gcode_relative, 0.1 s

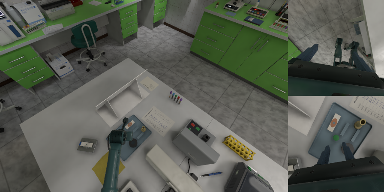R 479 -606 93, 31 -9 -95, -15 -99 4, 40. L 326 243 313, 0 0 -100, 0 -100 0, 110. Base. Camera 257 -692 860, 55 -7 -84, -10 -99 1

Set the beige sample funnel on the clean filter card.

T1 G91 G1 X7.0 Y-22.5 Z-0.8 A-0.7 B-2.1 C-7.8 S39.8
